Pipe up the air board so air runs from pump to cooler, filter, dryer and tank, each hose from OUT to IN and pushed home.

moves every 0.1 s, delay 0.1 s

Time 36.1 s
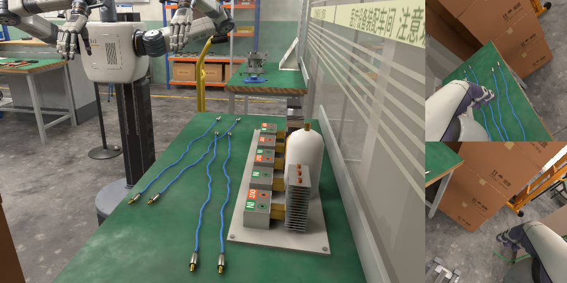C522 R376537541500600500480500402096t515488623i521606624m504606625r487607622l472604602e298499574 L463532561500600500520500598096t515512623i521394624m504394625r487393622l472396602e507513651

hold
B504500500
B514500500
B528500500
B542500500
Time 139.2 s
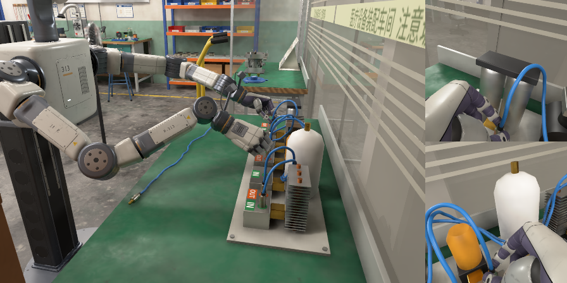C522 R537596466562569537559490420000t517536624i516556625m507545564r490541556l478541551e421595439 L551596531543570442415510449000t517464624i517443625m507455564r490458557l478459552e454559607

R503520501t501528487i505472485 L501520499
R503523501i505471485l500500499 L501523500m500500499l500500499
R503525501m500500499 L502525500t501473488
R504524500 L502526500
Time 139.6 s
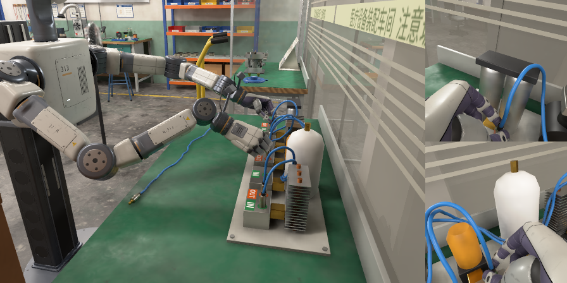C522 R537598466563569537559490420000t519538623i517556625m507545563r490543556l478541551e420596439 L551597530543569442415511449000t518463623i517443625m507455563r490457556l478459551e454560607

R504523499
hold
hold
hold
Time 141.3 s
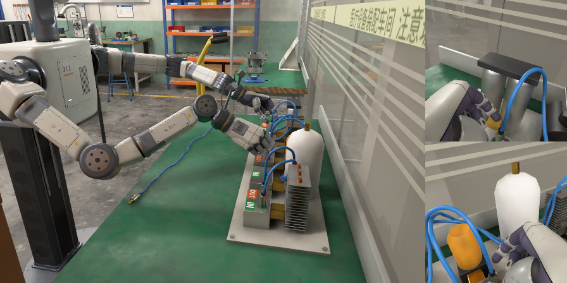C522 R537595465561570537559491420014t515527624i515567625m506543574r490540565l478539558e420596438 L550595532542570443415509449014t515474624i515433625m506457574r490460566l479461559e453558610

R474489491e488503475 L476488521
R466488490499499501500 L471487524503501501500
R461489491497499503500 L470489524506503501500
R461492491494498506500 L473493524510504502500
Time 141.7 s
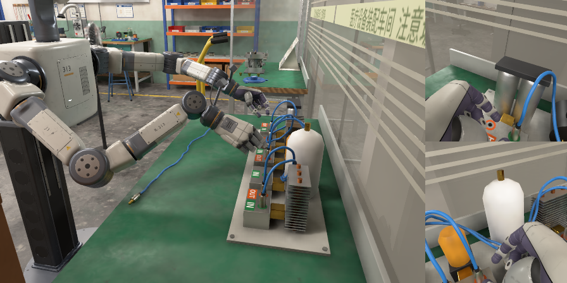C522 R528591462561571536559491420013t515527624i515566625m506543574r490540566l479539560e416597431 L542591539542571443414510449013t515473624i515433626m506457575r490460566l479461560e448556619

R462496490491497508500 L478498523513505502500
R466501489488496510500 L482503522516507503500e489487514
R469504489486495512500 L485505521518507503500e490486513
R470505489485495513500e496490481 L487505521519507503500
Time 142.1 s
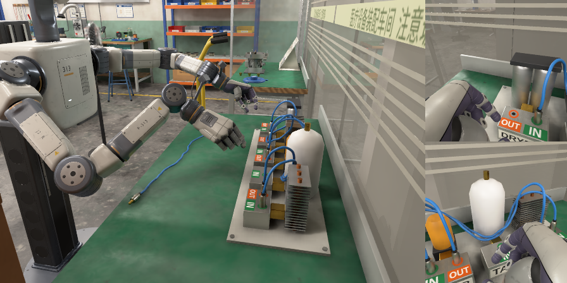C522 R512590458553580530563487423013t515527624i515566625m506543574r490540566l479539560e411598423 L532590549536581453411515457013t515473624i515433626m506457575r490460566l479461560e442552627

R470506489485495514500e497486478 L487506521519507503500
R470505488485496513500e496483478 L487505521519508503500
R470506489486496513500 L486507521519508503500
R470506489486495513500 L486506521519507503500
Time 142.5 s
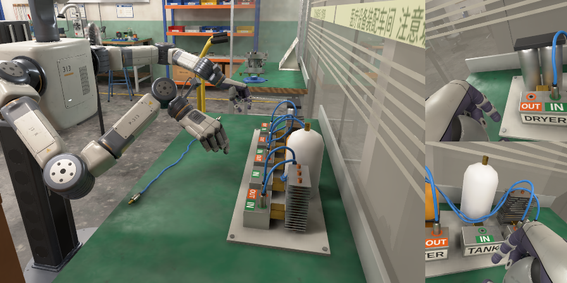C522 R498593452534593513570484431013t515527624i515566625m506543574r490540566l479539560e409592414 L526593559528593475406521473013t515473624i515433626m506457575r490460566l479461560e438547632

R470506489486495513500 L486507521519507503500
R470506489485495513500 L486507521519507503500
R470507489485496513500 L486507521519507503500
R470507489485496513500 L486506520519507503500
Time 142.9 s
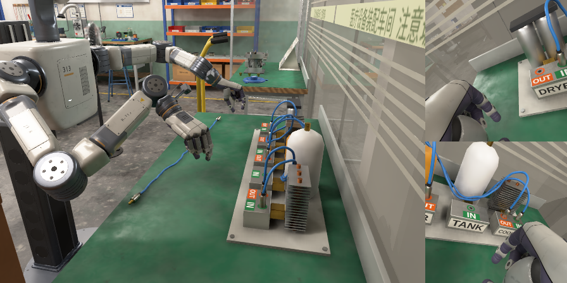C522 R486595447518598495578483439013t515527624i515566625m506543574r490540566l479539560e407589409 L520596568523597498403523488013t515473624i515433626m506457575r490460566l479461560e435545634

R470507489485496513500e496490488 L486507520519507503500
R471507490485495513500e498475480 L486507520519507503500
R471507491485495513500e500453470 L486507521519507503500
R470507490486495513500e502439470 L486508521519507503500
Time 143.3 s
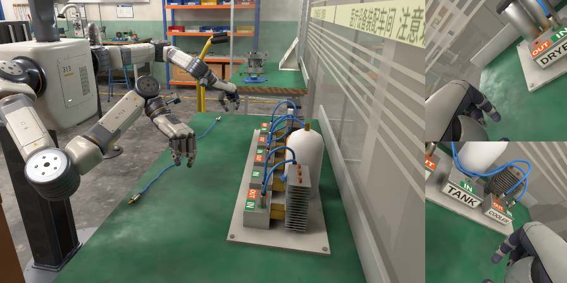C522 R473598442502597475584485448013t515527624i515566625m506543574r490540566l479539560e406579401 L514598577520596521402520503013t515473624i515433626m506457575r490460566l479461560e432544637

R469507489486496513500e502439476 L486508521519507503500
R469508488486496513500e503444485 L486508521519507503500
R470508489486496513500e504448491 L486507521519507503500
R470509489486496513500e506454498 L486508521519507503500
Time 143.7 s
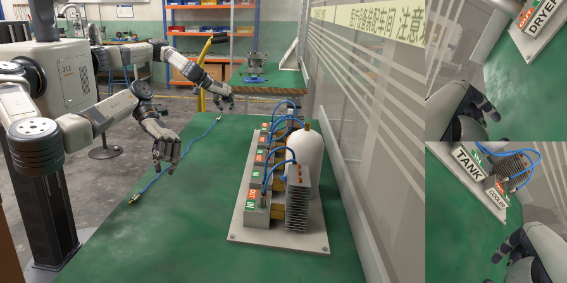C522 R462600438490590459588489455013t515527624i515566625m506543574r490540566l479539560e407562395 L509600585520589540402514516013t515473624i515433626m506457575r490460566l479461560e430544638

R469508489486496513500e507458502 L486508520519507503500
R472508490487496512500e507466506 L487508519517506503500
R476506492489497510500e508471507 L488507516514506502500
R483506494492498508500e507481507 L491505512510504502500
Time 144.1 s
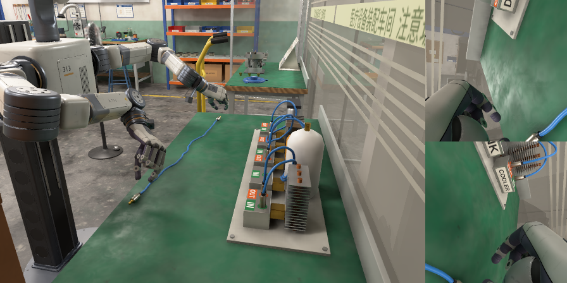C522 R448603432478577440592497462013t515527624i515566625m506543574r490540566l479539560e410542396 L503603595521576561404504528013t515473624i515433626m506457575r490460566l479461560e426545641

R489504496494498505500e505488505 L494504508507503501500
R495502498497499503500e503493503
Re501498501
hold
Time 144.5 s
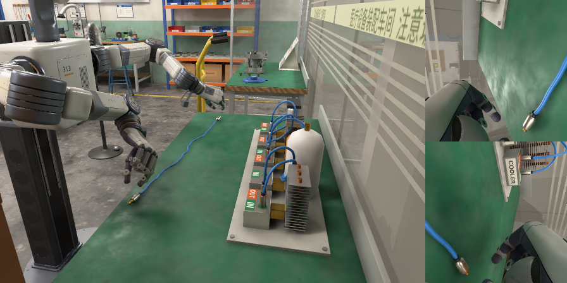C522 R444604430474571434593500464013t515527624i515566625m506543574r490540566l479539560e411539397 L501604598523571567405501532013t515473624i515433626m506457575r490460566l479461560e425545642

L500500500
hold
R500503500e502497502 L500504500
R499510501500499500500e504495503 L500511500
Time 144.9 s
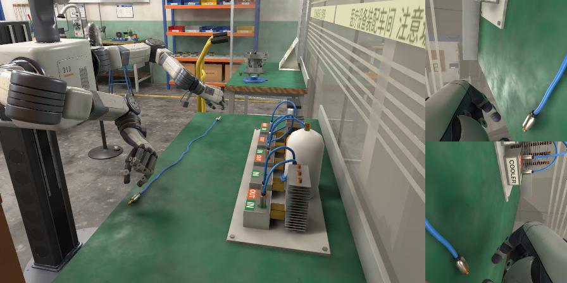C522 R444604430474571434593500464013t515527624i515566625m506543574r490540566l479539560e411539397 L501604598523571567405501532013t515473624i515433626m506457575r490460566l479461560e425546642

R499517501500498500500e506496505 L500518499501501501500
R500524500500497500500e506504505 L500525499501502501500
R500524500500497500500 L501524499
R499520500 L500520500500501500500
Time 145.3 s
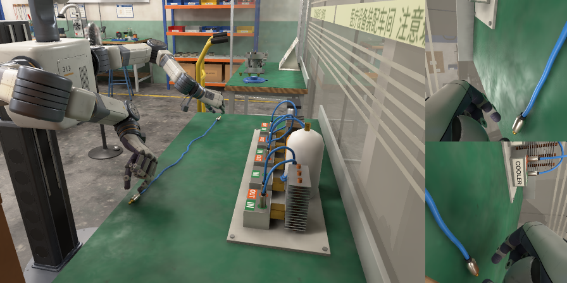C522 R444611430476571433594500466013t515527624i515566625m506543574r490540566l479539560e414540399 L501612598523571567406499533013t515473624i515433626m506457575r490460566l479461560e427547640

R499513500 L500513500
R500508500 L499508500
R500505501 L500504500
hold
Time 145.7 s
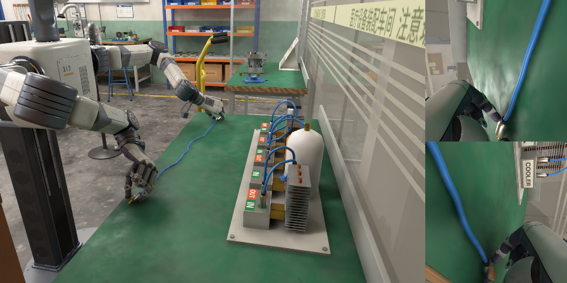C522 R444616431476571433594500467013t515527624i515566625m506543574r490540566l479539560e414543400 L501616598524571567406499534013t515473624i515433625m506457575r490460566l479461560e428549640

hold
Rt501505499i501497499l500500499 Lt500496500i500505500
Rt501511498i501490498m500500497r500500497l500500498
Rt502515496i502486496l500500497 Lt500496500i500506500
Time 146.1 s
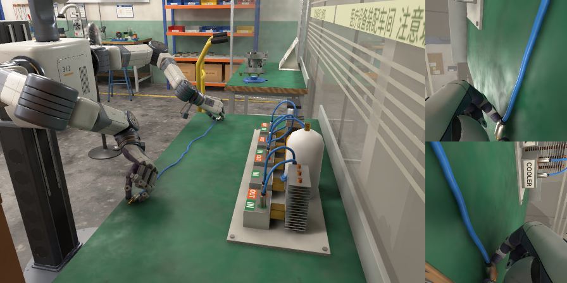C522 R444617431477571433594500467008t515531624i516564624m506543573r490540565l479539559e414543400 L501616598524571567406500534010t515471624i515434626m506457575r490460566l479461560e428549640

Rt501510497i501489497m500500497r500500497 Lt500496500i501507499
Rt501508498i501492498m500500497r500500497l501500497 Li501508499
Rm500500497r500500497 Lt500496500i501508499
Rt501508498i501492498m500500497r500500497l501501498 Lt500496500
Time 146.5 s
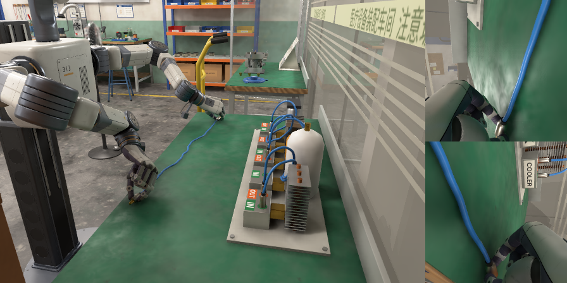C522 R444617431477571433594500467002t515535623i516560624m506543569r490540561l479539555e414543400 L501616598524571567406500534004t515467624i515439626m506457575r490460566l479461560e428549640

Rt501509497i501491497m500500497r500500497l500500498 Lt500501500
Rt501510497m500500497l500500498 Lt501491497i502513496m500500498r500500499l500500499
Rm500500497r500501497l500500498 Lt502480492i504523490m501500497r500500497l500500497
L499502501t504471487i506530485l501500497
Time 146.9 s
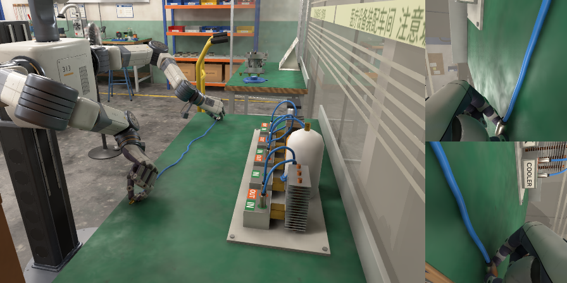C522 R444617431477571433594500467002t515535623i516560624m506543565r491540558l479540553e414543400 L501616598524571567406500534002t515466624i516441626m506457573r490460565l479461559e428549640

Rm500501498l500501499 Lm500500497r500500497
Li506529486m500500497r500500497l501499497
Ri501490497r499501499l500501499 Lm500500497
Lm500500497r500500497
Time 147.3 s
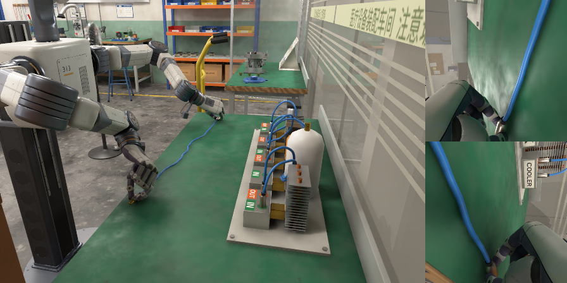C522 R444617431477571433594500467002t515535623i516560624m506544563r490541557l479541552e414543400 L501616598524571567406500534001t515464623i516441626m507456569r490460561l479460555e428549640

Lm500500497r500500497l500500498
R500499500i502490497m500501499r500502499l500501499 L500500500
R500496500 L500497500m500500497r500499497l500499498
R501490499500500499500 L500491500
R503482498 L502483500499499499500t502480493i504523491m500500497l500499499
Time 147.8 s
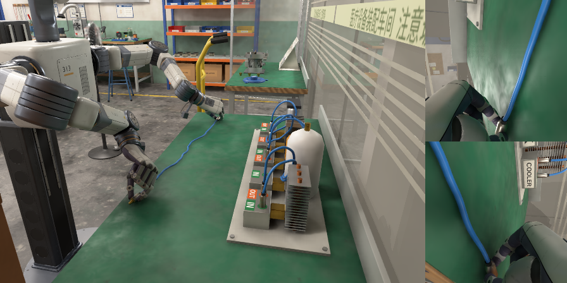C522 R444616431477571433594500467003t515535623i516560624m506545563r490543556l478542551e414542399 L501616598524571567406499534001t515464624i516441626m507456566r490459558l479460552e427548640

R507474497501500497500 L505474498498497498500t502489497i503514495m500500497r500499498l500499499
R514466495501500496500 L509466496497496497500m500499498
R521460493501501494500e489475494 L514460493496494495500i500514495r499499499l500499499e506488496
R528456491502501492500e487474494 L519456492494491494500t502486495r499498499
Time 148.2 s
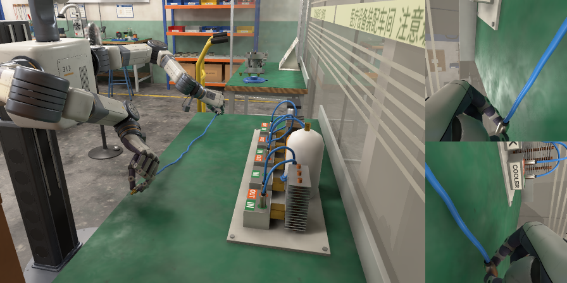C522 R448605429480572434594497467003t515535623i516560624m506545563r490543556l478542551e410535397 L504605597523572565405503530003t515466624i517442626m507456563r490458556l478459551e427545640

R531454490502501490500e487476495 L521454491493489493500
R533453488502501490500e486479494 L522452491493489493500
R533454488502501490500e488481496 L522454490493490492500
R535455488503502489500e491483499 L524455489493489492500
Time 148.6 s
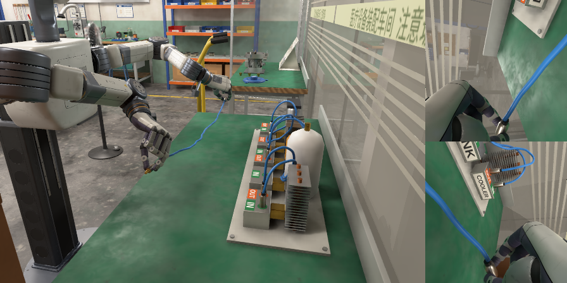C522 R461587425488576436593486465003t515535623i516560624m506545563r490543556l478542551e405526395 L512587593521576562402514516003t515466624i516442626m507455563r490457555l478458551e433540636

R538459489503504490500t501511497i501488496 L526459488493488493500
R543464489504507491500t501510497i501490497 L529464487492487494500
R548472491505510491500 L532471485492486495500
R552478491506512492500t502512496i502489496e523497521 L535478483491485495500
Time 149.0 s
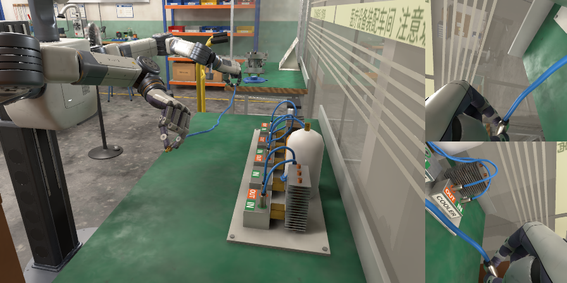C522 R476571421494581441587476458003t515535623i516560624m506545562r490543556l478542551e407522398 L522572588519580557403524497003t515466624i516442626m507455563r490457555l478458551e442535626

R555482491506514492500t502515495i502486495e528497527 L538482481491484496500
R556483491506516492500t502518494i503483494e531499532 L538484482491484496500
R555484492507516492500t503520492i504481492e533502536 L538484481491484496500
R553486493508516492500t503522491i504478490e532506538 L536486482490484496500t502484495i503516494
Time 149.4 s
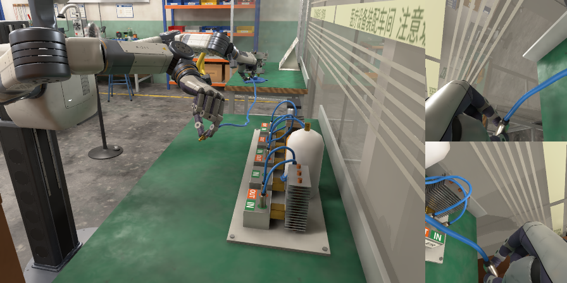C522 R498564418491586450574472439002t515536623i516560625m506545562r490543556l478542551e418521409 L537564581511586550408527473003t515466624i516442626m507455563r490457555l478458551e453533610

R548490496509514492500t503525489i503475488e529507538 L531489482489486496500t502481493i503519492
R539497500510511491500i501475488 L524495483487489496500t502478492i504522491
R529503504512509490500t506525489i500474487 L517502484485491496500t502480493i504520492
R519509508514507489500i502474488 L511509485483493496500t501487496i502513496
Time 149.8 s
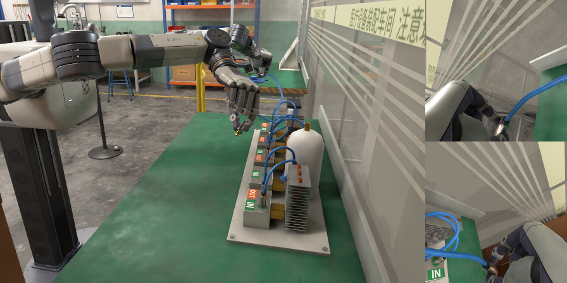C522 R516561417492593464559475423001t512536623i518559624m506545562r490543556l478542551e428525422 L548562573507593536416525453002t515466624i516442626m507455563r490457555l478458551e459532595

R513513510516505488500 L507513484481494495500i501513495
R510515511516504488500t506519493i503482493 L505514484480495495500t502487496
R509516511516504488500t504511497i501490497 L503515485481496495500t503487496
R509516512516504488500 L503515485481496496500e499509507
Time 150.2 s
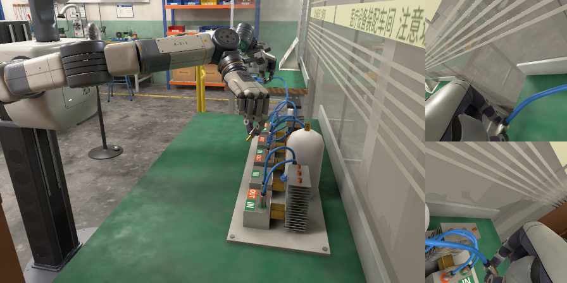C522 R521566422505599484550484415002t516535624i516559625m506545562r490543556l478542551e428529421 L551567566511599513421516441002t515466624i516442626m507455563r490457555l478458551e460537595

R509517512516504488500 L503517485480497496500
R508518511516503488500i502489496 L502518485480497495500
R505520510515502487500 L500521488481499494500
R502522510513500485500 L499521490483501492500
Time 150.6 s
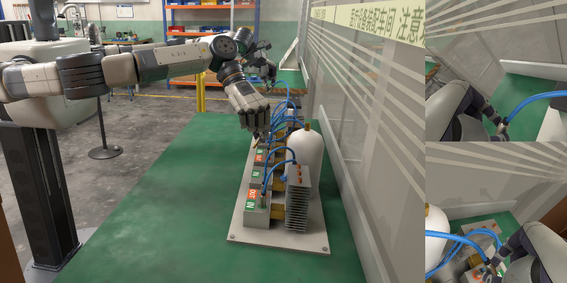C522 R525573427521598505544495410002t517535624i516560625m506545562r490543556l478542551e426535415 L552574559517598487425505434003t516466624i516442626m507455563r490457555l478458551e458542600

R500524509511498484500e485518475 L497523492483503491500
R498525509510497483500e481518474 L495525492483505489500e486522530
R497526509510496483500 L493527493484505489500
R496527509510496483500t500511496 L493527494484506488500
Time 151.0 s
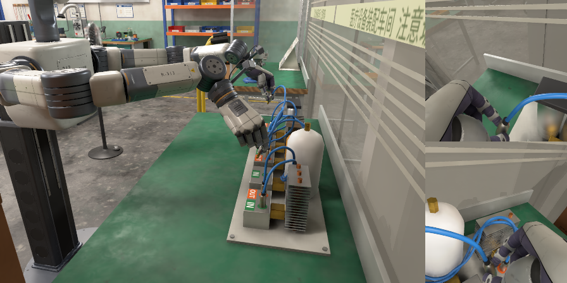C522 R526582432541589520545499411002t517535624i516560625m506545562r490543556l478542551e420543405 L552583554528589465422500437003t516466624i516442626m507455563r490457555l478458551e453551611

R496527508509496484500 L494526494485505489500
R497524507508497485500 L495524495486505490500t502485495i502514495
R498518506507497488500 L496519495489504492500t502486495i502513495
R498512505505498492500 L497513497492503495500
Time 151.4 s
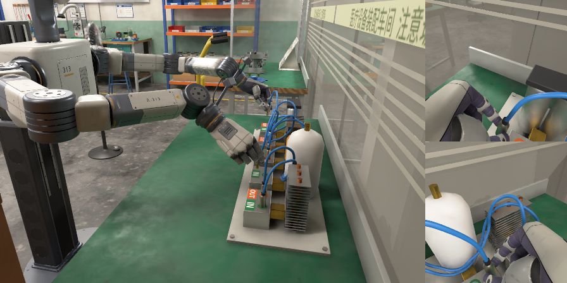C522 R526592435557575532549500413002t516535624i516560625m506545562r490543556l478542551e413553399 L550592551537576446418500443002t516466624i516442626m507455563r490457555l478458551e447560618

R499507503503499496500 L498506498495502497500
hold
L499501500
hold
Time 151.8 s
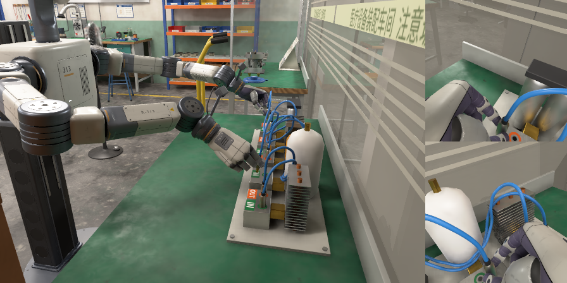C522 R525594437561571536551501414002t516535624i516560625m506545562r490543556l478542551e412555398 L549595551539571441416500445002t516466624i516441626m507455563r490457555l478458551e446562620

hold
hold
hold
hold
